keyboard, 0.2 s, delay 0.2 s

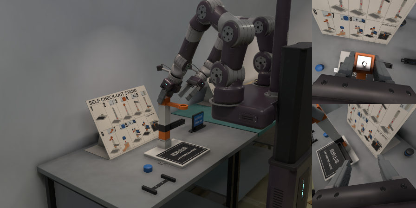R 147 450 1742, -67 67 -32, -44 0 90, 67. L 31 417 1548, -38 86 33, 64 -1 77, 44. Base. Camera 676, 0 27 96, 100 1 0

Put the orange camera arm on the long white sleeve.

R> a1 L> a1 r2 z23
